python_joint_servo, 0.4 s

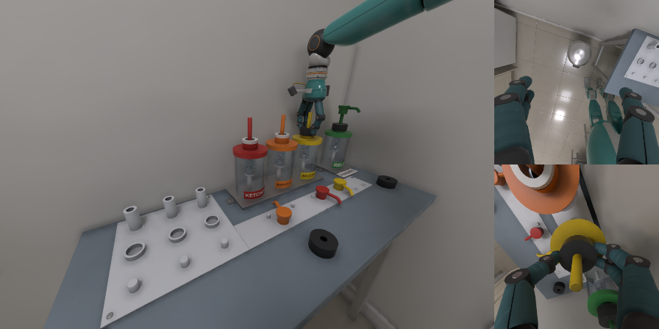R joints 85 96 -92 72 111 -76 27, 422 -602 181, -2 2 -100, 82 -58 -2, 44, tips 0 -30 145, 12 31 146, -12 30 146. L joints 116 74 -86 88 -68 97 -52, 490 290 369, 0 0 -100, 0 -100 0, 126, tips 0 75 145, 12 -74 147, -12 -74 147. Torso joints 473. Base. Head -45 24. Camera 174 -65 296, 65 -64 -41, -70 -71 0
right.servo_j([1.487, 1.673, -1.610, 1.265, 1.933, -1.323, 0.468])
right.gripper.move(0.044)
right.move_thumb(0.000, -0.030, 0.145)
right.move_index(0.012, 0.031, 0.146)
right.move_middle(-0.012, 0.030, 0.146)
left.servo_j([2.025, 1.296, -1.500, 1.533, -1.186, 1.699, -0.899])
left.gripper.move(0.126)
left.move_thumb(0.000, 0.075, 0.145)
left.move_index(0.012, -0.074, 0.147)
left.move_middle(-0.012, -0.074, 0.147)
torso.move(0.473)
base.move(0.000, 0.000, 0.000)
head.move(-0.779, 0.418)

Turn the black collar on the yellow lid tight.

right.servo_j([1.514, 1.660, -1.645, 1.253, 1.944, -1.338, 0.915])
right.gripper.move(0.045)
right.move_thumb(0.000, -0.032, 0.145)
right.move_index(0.012, 0.033, 0.146)
right.move_middle(-0.012, 0.032, 0.146)
left.servo_j([2.023, 1.297, -1.501, 1.534, -1.186, 1.698, -0.899])
head.move(-0.777, 0.419)
